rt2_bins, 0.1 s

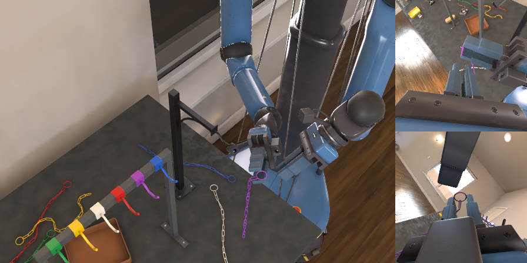R 565 96 361, 91 27 31, -18 -43 89, 24. L 540 151 376, 57 -47 -67, -81 -46 -37, 10. Camera 1140 275 1292, -52 -30 -80, -50 87 0

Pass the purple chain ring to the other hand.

0 128 128 129 128 128 128 198 129 127 128 127 130 128 227
